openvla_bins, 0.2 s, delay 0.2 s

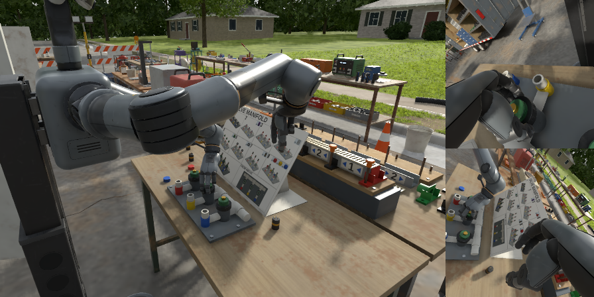R 164 -17 798, 0 92 39, 1 -39 92, 46, tips 17 16 124, 26 78 125, 6 78 125, -13 40 67. L -64 154 1123, 1 92 39, 10 -39 92, 51, tips 17 -15 124, 27 -81 125, 6 -83 124, -13 -41 58. Base. Camera 665, 0 -92 -39

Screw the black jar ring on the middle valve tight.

128 128 128 128 128 128 121 128 128 128 128 128 128 128 128 128 128 128 128 129 128 128 127 173 148 95 128 128 128 128 128 128 128 128 128 128 128 128 128 128 128
